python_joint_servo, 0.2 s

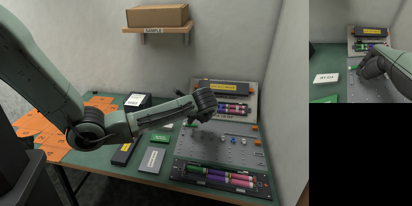R joints 81 17 83 39 -78 -23, 329 -503 70, 35 30 -89, 64 -76 0, 0, tips 19 47 148, 22 63 150, 8 53 85, -13 48 75. Torso joints 711. Base. Camera -344 -315 578, 86 -4 -51, -9 -99 -6
arm.servo_j([1.415, 0.290, 1.445, 0.688, -1.367, -0.397])
arm.gripper.move(0.000)
arm.move_thumb(0.019, 0.047, 0.148)
arm.move_index(0.022, 0.063, 0.150)
arm.move_middle(0.008, 0.053, 0.085)
arm.move_ring(-0.013, 0.048, 0.075)
torso.move(0.711)
base.move(0.000, 0.000, 0.000)

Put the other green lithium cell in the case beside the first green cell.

arm.servo_j([1.400, 0.368, 1.319, 0.741, -1.408, -0.547])
arm.gripper.move(0.009)
arm.move_thumb(0.019, 0.034, 0.149)
arm.move_index(0.020, 0.079, 0.150)
arm.move_middle(0.008, 0.053, 0.089)
arm.move_ring(-0.013, 0.048, 0.079)
